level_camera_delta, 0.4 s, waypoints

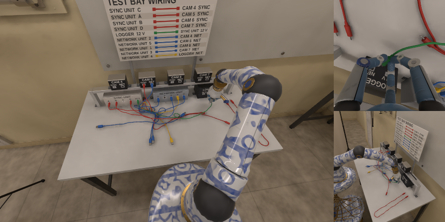R 304 665 654, 5 97 26, -100 6 -1, 6, tips 0 -13 147, 8 7 144, -4 8 144. Base. Head -8 50. Camera 1524, 0 77 64, 100 0 0

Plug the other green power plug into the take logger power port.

R487514517501465500494t500516492i488490492m512488491 B500500500
